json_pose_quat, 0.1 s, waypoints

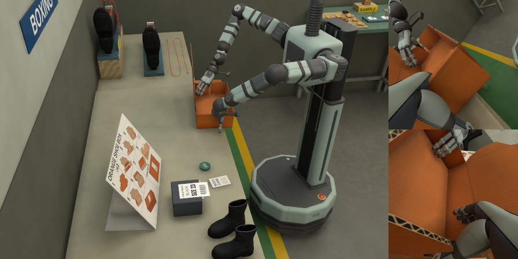R 485 -295 824, 33 -7 -94, 70 69 19, 81, tips 13 -10 103, 18 89 104, 3 89 105, -11 90 102. L 518 1 798, 1 -1 -100, 28 96 0, 81, tips 12 10 103, 18 -89 104, 3 -90 105, -10 -90 102. Base. Camera 1150 1420 1890, -27 -77 -58, -94 34 -1
{"right": {"position": [0.485, -0.295, 0.824], "rotation": [0.168, 0.392, 0.904, 0.032], "gripper": 0.081, "thumb": [0.013, -0.010, 0.103], "index": [0.018, 0.089, 0.104], "middle": [0.003, 0.089, 0.105], "ring": [-0.011, 0.090, 0.102]}, "left": {"position": [0.518, 0.001, 0.798], "rotation": [0.007, 0.141, 0.990, -0.002], "gripper": 0.081, "thumb": [0.012, 0.010, 0.103], "index": [0.018, -0.089, 0.104], "middle": [0.003, -0.090, 0.105], "ring": [-0.010, -0.090, 0.102]}, "base": [0.000, 0.000, 0.000]}

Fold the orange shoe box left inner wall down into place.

{"right": {"position": [0.486, -0.294, 0.823], "rotation": [0.165, 0.390, 0.905, 0.032], "thumb": [0.013, -0.010, 0.104], "ring": [-0.011, 0.091, 0.102]}, "left": {"position": [0.518, 0.005, 0.814], "rotation": [-0.001, 0.139, 0.990, 0.000], "gripper": 0.080}, "base": [0.000, 0.000, -0.001]}
